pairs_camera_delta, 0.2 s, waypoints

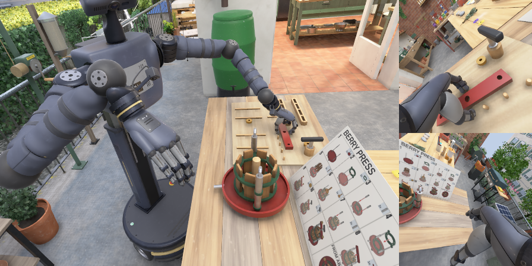R -69 70 521, 10 80 59, 81 28 -51, 96, tips 15 -12 123, 21 106 124, 4 106 125, -13 107 122, -28 104 102. L 426 -8 1147, 9 79 60, -99 2 12, 48, tips 15 -15 124, 24 -78 125, 7 -78 125, -10 -40 66, -21 -39 60. Base. Camera 745, -10 -80 -59

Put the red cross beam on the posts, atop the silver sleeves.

R: position x=+0 y=+0 z=+0 thumb thumb_x=+0 thumb_y=+0 thumb_z=+0 | L: position x=+1 y=+4 z=+4 rotation rx=+0.0 ry=+0.1 rz=-0.1 grip=-1 thumb thumb_x=+0 thumb_y=+0 thumb_z=+0 ring ring_x=+0 ring_y=+0 ring_z=+0 little little_x=+0 little_y=+0 little_z=+0 | base forward=+0 left=+0 turn_left=+0.0
